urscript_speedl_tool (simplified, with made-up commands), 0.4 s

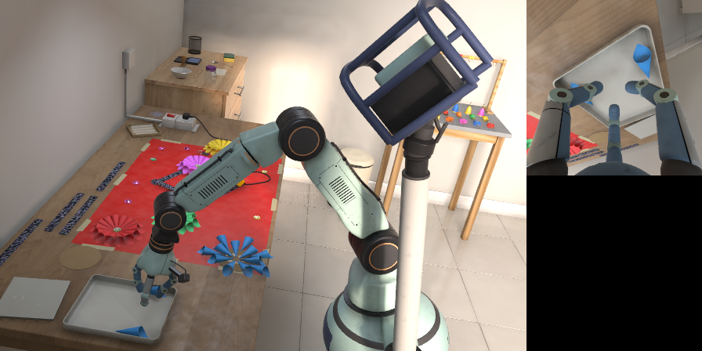R -178 892 1029, -17 99 0, -90 -16 -41, 38, tips 0 -27 147, 24 13 147, -23 13 147. Base. Camera 1722, 6 45 89, 99 -13 0

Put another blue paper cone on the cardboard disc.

speedl(in_tool([0.100, 0.113, 0.071, -0.02, -0.10, -1.17]), a=5)
rq_move(187)
set_thumb([0.000, 0.000, 0.000])
set_index([0.000, 0.000, 0.000])
set_middle([0.000, 0.000, 0.000])
set_base([0.000, 0.000, 0.000])
